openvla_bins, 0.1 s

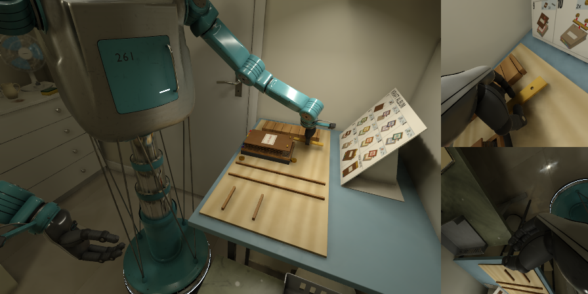R -227 210 472, 100 3 -2, -1 83 56, 24, tips 15 27 124, 21 67 125, 5 66 125. L 396 -20 1005, 1 85 52, -39 49 -78, 9, tips 18 -30 107, 18 -63 108, 6 -45 63. Base. Camera 540, -1 -85 -52

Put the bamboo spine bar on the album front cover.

128 128 128 128 128 128 65 128 128 128 128 128 128 128 128 128 128 128 128 128 128 128 0 128 128 128 128 128 128 128 128 128 128 128 128
